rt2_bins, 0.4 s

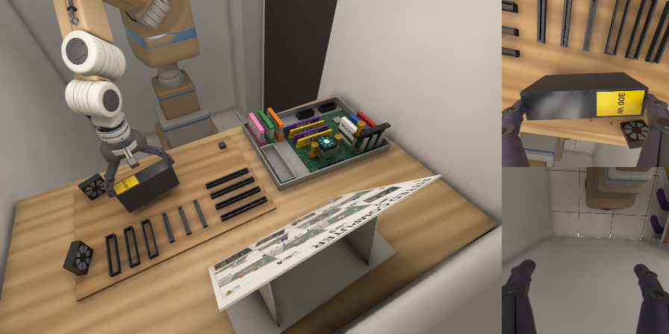R 404 -243 380, 0 0 -100, 0 100 0, 126, tips 0 -74 146, 0 74 147. L 214 693 118, 1 0 -100, 97 22 1, 126, tips 0 80 143, 0 -81 141. Base. Camera 117 1165 602, -26 -59 -76, -90 44 -3

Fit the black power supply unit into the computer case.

0 128 128 128 128 128 128 0 128 128 128 128 128 128 66 136 132 128 129 182 0 128 128 128 128 128 128 128 128 128
